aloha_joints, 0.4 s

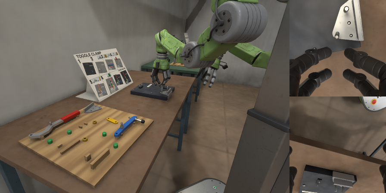R joints -5 -44 56 98 155 123 -9, 371 -98 111, 15 31 -94, -91 42 0, 126, tips 18 -74 147, 18 74 147, -18 74 147, -18 -74 147. L joints -4 -32 74 63 46 -128 79, 444 171 103, 4 0 -100, -88 -48 -4, 17, tips 19 16 146, 18 -17 146, -18 -17 147, -18 16 147. Torso joints 809. Base. Camera -330 617 391, 84 -38 -39, -40 -91 1
[-0.074, -0.567, 1.297, 1.100, 0.797, -2.235, 1.372, 0.14, 0.019, 0.016, 0.146, 0.018, -0.017, 0.146, -0.018, -0.017, 0.147, -0.018, 0.016, 0.147, -0.085, -0.760, 0.969, 1.714, 2.704, 2.148, -0.150, 1.00, 0.018, -0.074, 0.147, 0.018, 0.074, 0.147, -0.018, 0.074, 0.147, -0.018, -0.074, 0.147, 0.809, 0.000, 0.000, 0.000]

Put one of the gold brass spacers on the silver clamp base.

[0.161, -0.512, 1.236, 1.131, 0.851, -2.290, 0.897, 0.14, 0.019, 0.016, 0.146, 0.018, -0.018, 0.147, -0.018, -0.017, 0.147, -0.018, 0.016, 0.147, -0.086, -0.766, 0.980, 1.709, 2.703, 2.149, -0.150, 1.00, 0.018, -0.074, 0.147, 0.018, 0.074, 0.147, -0.018, 0.074, 0.147, -0.018, -0.074, 0.147, 0.807, 0.000, 0.000, 0.000]
